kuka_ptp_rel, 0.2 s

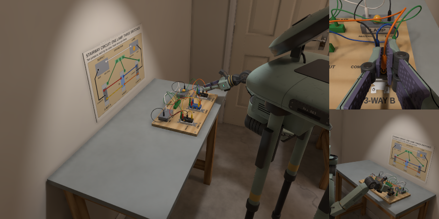R joints 91 53 -60 122 -96 71 -14, 721 -156 87, 76 45 -46, 51 -86 0, 7. Torso joints 621. Base. Camera -268 848 823, 69 -48 -54, -58 -81 -2

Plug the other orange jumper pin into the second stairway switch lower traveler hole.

PTP_REL {A1 0.05, A2 -0.25, A3 -0.26, A4 -0.11, A5 -0.20, A6 -0.10, A7 -0.26}
GRIP(0.0)
